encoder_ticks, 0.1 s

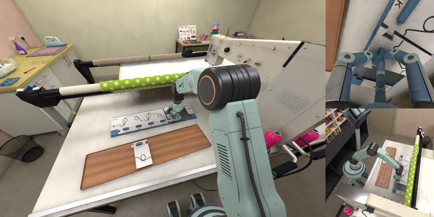R joints 2 30 89 1 48 -4, 543 -20 44, 6 0 -100, 100 3 6, 11, tips 0 -12 143, 11 9 143, -11 9 144. Torso joints 229. Base. Head -14 44. Camera 55 190 630, 70 -17 -70, -24 -97 0
2073,2395,3058,2057,2590,1997,11,0,-12,143,11,9,143,-11,9,144,229,0,0,2048,1889,2550

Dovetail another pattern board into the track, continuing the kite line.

2071,2400,3065,2058,2574,1997,16,0,9,130,-17,-10,119,18,-10,119,229,0,0,2048,1889,2550
